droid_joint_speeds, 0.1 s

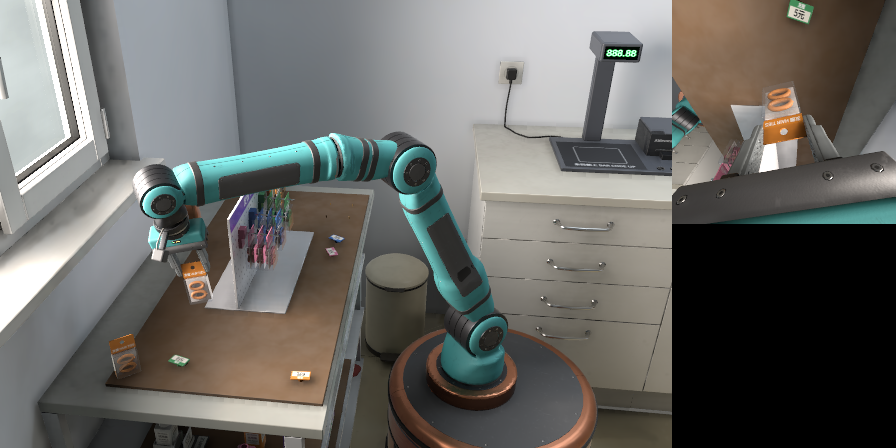R joints -39 20 69 -12 104 110, 672 435 1011, -6 -30 -95, 95 28 -15, 49. Camera 76 1535 1768, 21 -85 -48, -97 -24 -1

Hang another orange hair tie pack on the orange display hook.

[0.15, -0.44, 0.39, 0.41, 0.01, -0.78, 0.57]
